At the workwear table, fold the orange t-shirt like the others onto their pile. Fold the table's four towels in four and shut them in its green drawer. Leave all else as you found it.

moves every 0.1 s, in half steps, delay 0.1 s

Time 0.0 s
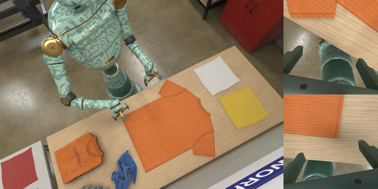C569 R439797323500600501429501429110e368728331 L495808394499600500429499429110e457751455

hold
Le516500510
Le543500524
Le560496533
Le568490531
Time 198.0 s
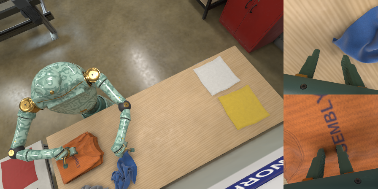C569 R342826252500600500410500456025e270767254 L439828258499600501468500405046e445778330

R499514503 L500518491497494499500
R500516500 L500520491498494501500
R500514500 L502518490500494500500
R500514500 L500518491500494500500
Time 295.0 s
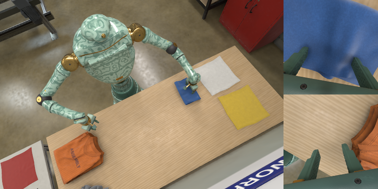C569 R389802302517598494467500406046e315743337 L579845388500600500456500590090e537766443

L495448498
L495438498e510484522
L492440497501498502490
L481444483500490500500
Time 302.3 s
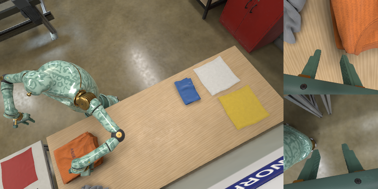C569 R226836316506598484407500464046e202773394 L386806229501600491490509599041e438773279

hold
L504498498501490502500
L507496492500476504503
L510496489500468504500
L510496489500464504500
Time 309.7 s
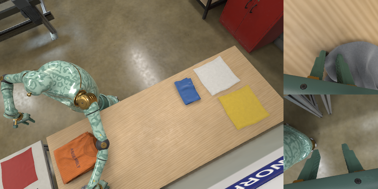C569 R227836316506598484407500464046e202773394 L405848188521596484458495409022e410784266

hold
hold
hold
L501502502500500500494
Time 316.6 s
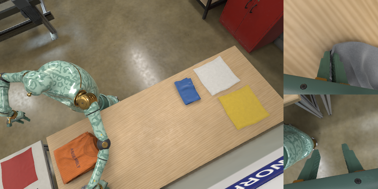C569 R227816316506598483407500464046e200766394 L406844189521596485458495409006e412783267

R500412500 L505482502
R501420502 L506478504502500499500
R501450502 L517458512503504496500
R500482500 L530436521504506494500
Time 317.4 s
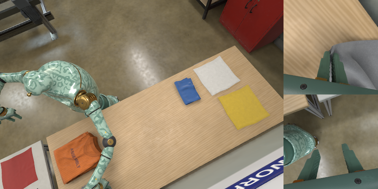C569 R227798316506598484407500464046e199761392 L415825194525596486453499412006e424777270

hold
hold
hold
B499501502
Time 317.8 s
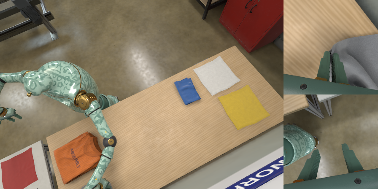C569 R226798316506598484407500464046e199761392 L415824194526596487453501412006e424777270

B495505506
L501498502 B490511512
B486516518
B482520524
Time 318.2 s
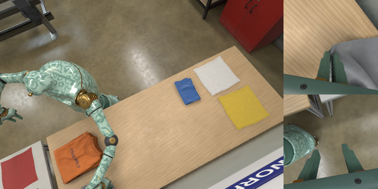C569 R232798315507598484408500462046e204761389 L424824197526596488455501411006e433777275

B477523529
B473527533
B470531537
B468534541
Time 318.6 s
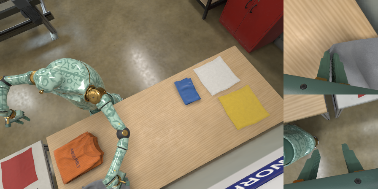C569 R252798311508598485411500454046e219761381 L453824211527596490464501407006e457777290

B466535543
B464536545
B463537546
B463538546
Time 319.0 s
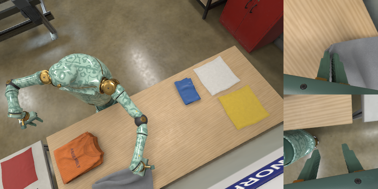C569 R281798308510598486418500442046e239761373 L494824236528596494476501403006e488777315

B463538545
L500500500499500498500 B464536544
B467534541
B470531538
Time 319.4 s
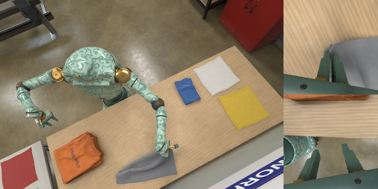C569 R312798309512598487427500432046e261761368 L533825267529596497489500401006e515777344

B473528535
B476526531
B479522525
B483517520
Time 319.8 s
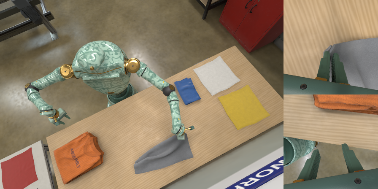C569 R335798313513598488434500425046e277761366 L559824292529596500499500400006e532777366

B489512515
B494507509
hold
hold
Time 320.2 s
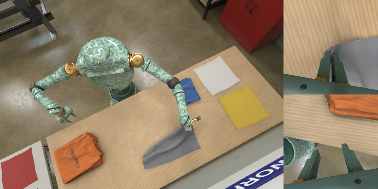C569 R343798315513598489437500422046e281761366 L567825303529596501503500400006e537777373

hold
hold
hold
hold
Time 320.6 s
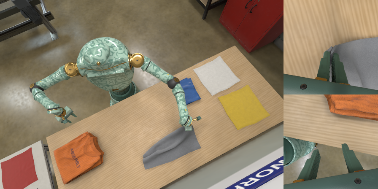C569 R343798314514598489437500422046e281761366 L567824303529596501503500400006e537777373

R529500506501506502500 L490500534500500504500
R561502511501514502500 L481500567500500509500
R575502513501516502500 L480500583499500512500
R572502512503516501500 L477500582500500513500
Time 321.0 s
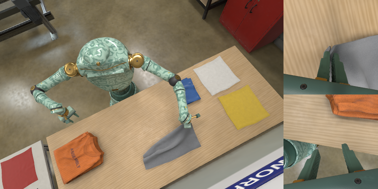C569 R351799316512599489432500427046e286764357 L565824312526597501503500400006e543775386

R572504512504514503500 L475498581502500513500
R572504512502514504500 L475500581502500513500
R572500512 L467502583502500513500
R572498512 L456506583501500511500
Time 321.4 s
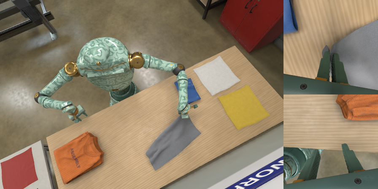C569 R367799318508599489425499434046e297764344 L559825329518598500503500400006e549765403

R571498510501500497500 L451506583501498511500
R571500508e560504453 L451506582501498511500
R571500510e563504456 L451506582501500511500
R571498510e564498458 L451508583501500511500
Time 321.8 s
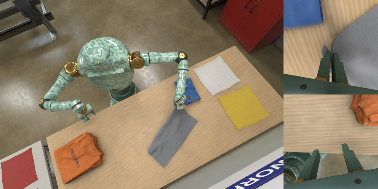C569 R382799320509599490424500435046e310764333 L549826346512599500503499400006e550746416

R571498510e566494462 L453506578501500511500
R571500510e570496466 L454506571501500511500
R571500510e570496471 L454506566501498511500
R571498510e570494475 L454506566502498508500
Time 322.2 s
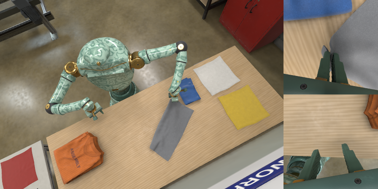C569 R398799322508599490424500435046e325763325 L539828361506600500503499400006e547732423

R571498510e572494479 L454506566502500508500
R567498510e567496483 L459506562500500509500
R541500507 L474502537
L491500513
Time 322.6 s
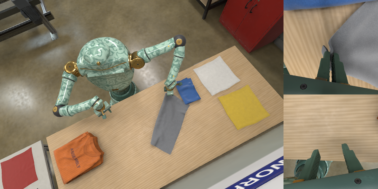C569 R413799324508599490424500434046e338761321 L531829375501600499503499400006e544725427

L497500504501500502500
hold
L500498500
hold
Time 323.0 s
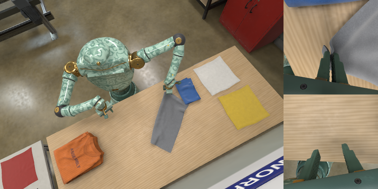C569 R413799324509599490424500434046e338762322 L530829375500600500503500400006e544725427

R500498500
hold
L499500503
L478506515508500503500
L452514530518500505500
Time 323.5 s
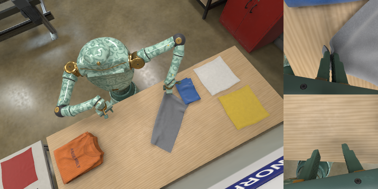C569 R413799324509599490424500434046e338762322 L528830376499600502503502400006e544726426

L439518539523502507500
L437520539524502508500
L437524539522500509500
L435530540522502509500
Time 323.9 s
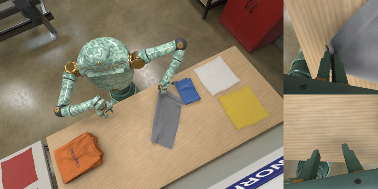C569 R413799324509599490424500434046e338762321 L515835385493598519502519402006e548733420

L435532540523502507500
L439532539523502507500
L458520527516502506500
hold
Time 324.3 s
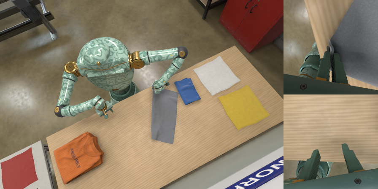C569 R413799324509599490424500434046e338762321 L503841392489594534499534406006e550747416

hold
L500500500
hold
L500500500500500500504
L501500502500500500514
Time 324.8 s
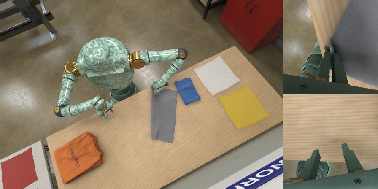C569 R413799324509599490424500434046e338762322 L502841392489593534499534406010e550748416

hold
L500498500500500500510
hold
L498500501500500500505
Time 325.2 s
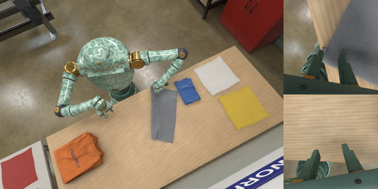C569 R413799324509599490424500434046e338762322 L503841392489593534499534406030e550748416

L504484498500502500500
L514460491500508500505
L520442486500514500500
L519438484500514500500e494460516
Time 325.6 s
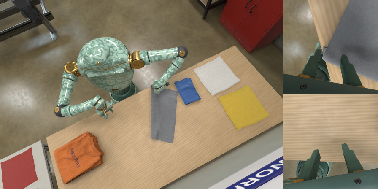C569 R413799324509599490424500434046e338762322 L505834390491593534494534406040e550742417

L526448481496518500500e493466521
L538464477491522500500e490464516
L545474474488526499500e490464516
L546476471486526498500e489468519
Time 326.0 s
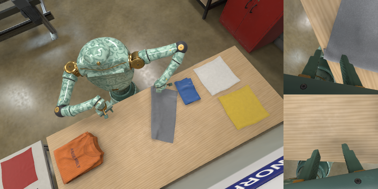C569 R413799324509599490424500434046e338762322 L512825385496595530479528406040e548734421

L544474472484526499500e487470524
L544474472484526499500
L544476472484528499500
L544476472485528501500
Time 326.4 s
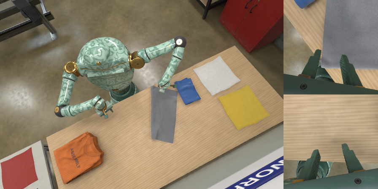C569 R413799324509599490424500434046e338762322 L522820379502598518460517410040e545728426

L544474472487526500500
L542474473486526498500
L532480478488518499500
L515490490495508498500
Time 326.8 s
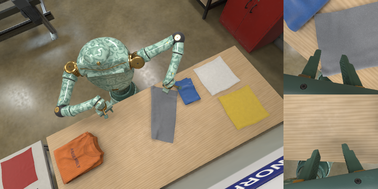C569 R413799324509599490424500434046e338762322 L531814373504600508445509417040e543725431

hold
L498500501
hold
hold
hold
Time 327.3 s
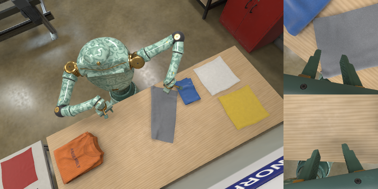C569 R413799324509599490424500434046e338762322 L531814373505600507444509418040e543725431

L501500502
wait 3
B500502503
B501507511
B503514523
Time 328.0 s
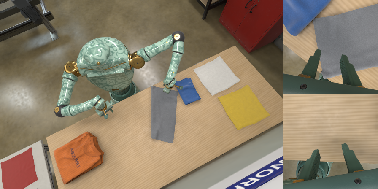C569 R414799324509599490425500434046e341762321 L532814374505600507445509417040e544724433

B504521534
B505527544
B506533553
B507538561
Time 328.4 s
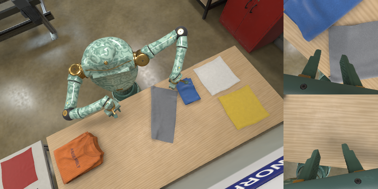C569 R436799324510599491433500426046e366762312 L547814387504600508454509411040e553724449

B507542568
B507545573
B507547576
B507548578
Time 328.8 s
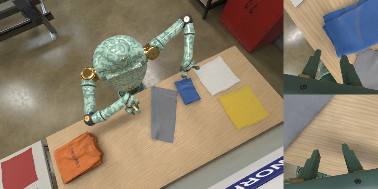C569 R475799332512599493450500413046e411762305 L571814416503600509474509404040e563724479

B507548578
B508548577
B507546573
B507542567
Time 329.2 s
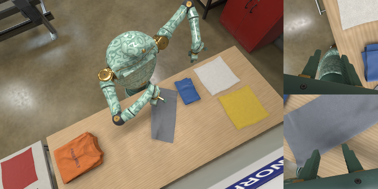C569 R515799349513599496471500404046e458762308 L589814454500600509497509400040e567724513

L496498500 B507538562
B506533553
L497498499500500500500 B505527543
B504521534
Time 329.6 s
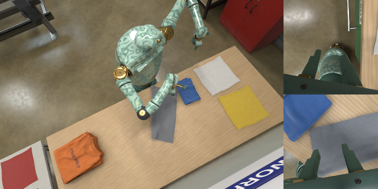C569 R542799368513599498489500401046e491762317 L596815484499600509514509401040e565725537

B502514523
B501507511
hold
hold
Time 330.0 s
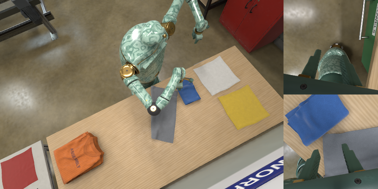C569 R550799376513599499494500400046e500762320 L597815495498600508520509402040e563724543

hold
hold
hold
hold
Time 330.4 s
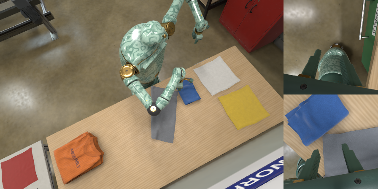C569 R550799375514599499494500400046e499762320 L597814494498600509520509402040e564725543

R490506469499492503500 L491498462498512501500
R482512440498484505500 L482496426496524500500
R477516425499482507500 L478494413497526499500
R477516425499480507497e443528474 L478494413497526499500
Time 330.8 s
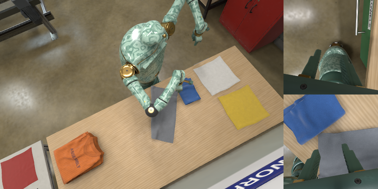C569 R548801367511599500502500400046e491764315 L595814484499600507509507401040e571731541

R477514429498480505500e446528480 L480496412496528500500
R477514429498482505500e449522482 L480498412496528502500
R478516426499482507500 L478498413496528502500e562658448
R478516426499480507500 L480496412496528500500
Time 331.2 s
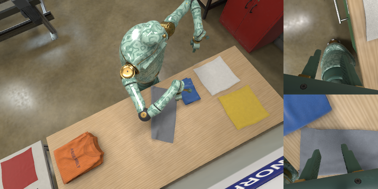C569 R543804351507600501516500401043e480770311 L590813465499600505489505401040e585758533

R479514428498480505500 L481494409495528498500
R479514428498482505500 L479496410496528500500
R478514426496482506500 L478496413496528500500
R479516428496482506500e468516498 L476496414496526500500
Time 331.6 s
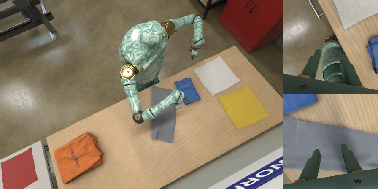C569 R538808335502600501531500405043e471772309 L586812446500600501468501405040e596776512

R482520426500484504500e471524501 L472500420498526501500e533516407
R487526422499486503500e475528503 L469502426498528501500e529502413
R490528420498488501500 L468502429500526500500e523498414
R493526421499490498500 L466502430500526500500e514504413
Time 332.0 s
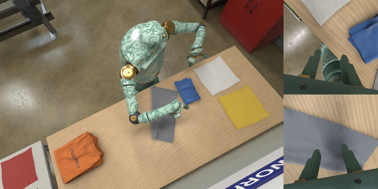C569 R535813318500600501542501409043e465778310 L580812428500600500449500414040e602778491

R493526421499488498500 L464504431498526501500e509500418
R490528420497488499500 L466504430498528501500
R493528421497488499500 L467502432498528501500
R492528419497488499500 L466502430498526501500
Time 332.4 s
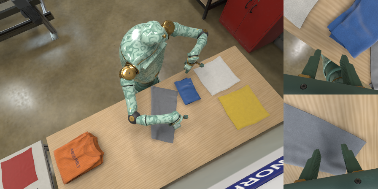C569 R533819301500600501550501413043e464783312 L572813413500600501433501426040e603778473

R492528419498488501500 L466504430498526501500
R493526421498488501500 L465502428498526501500
R493526421497488499500 L466504430498526501500
R494526427497490499500 L469504435497526499500
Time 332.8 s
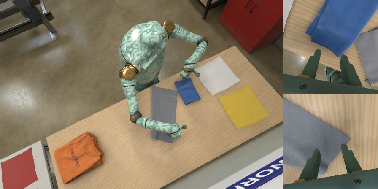C569 R531825283499600501558502419043e468785313 L565814397500600501419500441040e599780455

R496514455497494499500 L481502460
L494498487498504501500
R503496501
hold
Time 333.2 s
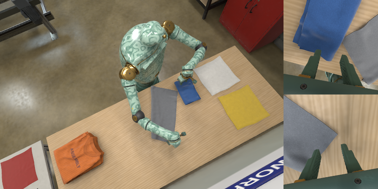C569 R530828275500600501561501421043e471785314 L561814390500600500414500449040e597780450

L500500500500500500500
hold
hold
R501498502
